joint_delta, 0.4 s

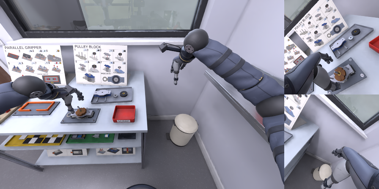R joints 88 29 -64 92 -124 95 -126, 619 -112 203, 0 0 -100, 100 0 0, 96, tips 15 -12 123, 21 106 124, 4 106 125, -13 107 122, -28 104 102. L joints 89 90 -85 126 66 -67 48, 457 388 98, 0 0 -100, -99 -12 0, 75, tips 15 -2 125, 24 -92 126, 7 -92 125, -10 -41 66, -21 -39 60. Torso joints 629. Base. Camera 133 9 488, 74 8 -66, 11 -99 0

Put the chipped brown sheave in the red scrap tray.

L464502476502455544523493t500497500i500504500m500505500r500500500l500500500
